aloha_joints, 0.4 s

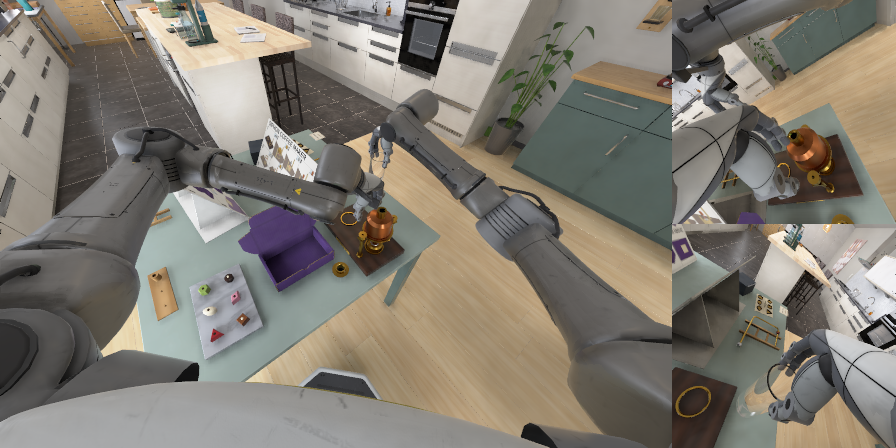R joints 63 22 -43 74 45 -71 22, 808 -40 277, 0 0 -100, 88 48 0, 50, tips 13 16 134, 26 83 135, 7 82 135, -11 46 60. L joints 72 43 -81 126 38 -71 75, 565 -13 270, 2 0 -100, -86 51 -2, 51, tips 13 -17 134, 25 -84 135, 7 -84 135, -11 -43 71. Torso joints 822. Base. Camera 134 11 734, 62 9 -78, 14 -99 0
[1.259, 0.746, -1.415, 2.196, 0.659, -1.234, 1.317, 0.49, 0.013, -0.017, 0.134, 0.025, -0.084, 0.135, 0.007, -0.084, 0.135, -0.011, -0.043, 0.071, 1.095, 0.385, -0.745, 1.291, 0.778, -1.239, 0.381, 0.48, 0.013, 0.016, 0.134, 0.026, 0.083, 0.135, 0.007, 0.082, 0.135, -0.011, 0.046, 0.060, 0.822, 0.000, 0.000, 0.000]

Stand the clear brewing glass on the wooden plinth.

[1.095, 0.838, -1.489, 2.299, 0.471, -1.210, 1.332, 0.50, 0.013, -0.017, 0.134, 0.025, -0.084, 0.135, 0.007, -0.085, 0.135, -0.011, -0.043, 0.071, 0.988, 0.307, -0.814, 1.424, 0.618, -1.261, 0.538, 0.34, 0.017, 0.044, 0.128, 0.025, 0.068, 0.133, 0.007, 0.069, 0.131, -0.011, 0.046, 0.060, 0.822, 0.000, 0.000, 0.000]
